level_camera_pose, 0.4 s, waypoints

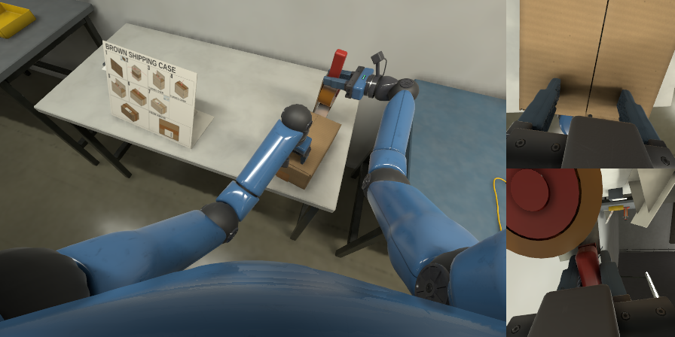R 256 535 640, -80 22 55, -54 10 -83, 27. L 133 673 426, 11 98 16, 84 0 -54, 78. Base. Head 0 61. Camera 1582, 0 88 48, 100 0 0
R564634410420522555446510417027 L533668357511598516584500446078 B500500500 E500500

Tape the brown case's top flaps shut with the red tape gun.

R559626403421522557447524418000 L533670356511598516584500446080 B500500501 E501500
